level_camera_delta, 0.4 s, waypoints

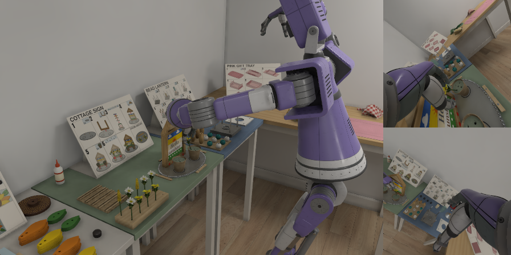R 401 211 1675, 0 100 0, -86 0 52, 96, tips 15 -12 123, 21 106 124, 4 106 125, -13 107 122. L -14 652 1423, -6 97 23, -48 17 -86, 43, tips 15 -18 124, 23 -76 125, 6 -76 125, -10 -40 66. Base. Camera 799, 0 39 92, 100 0 0

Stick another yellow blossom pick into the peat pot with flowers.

R500500500500500500500 L474491351494486502501t500500500i501500500m500500500r500501499 B500500500
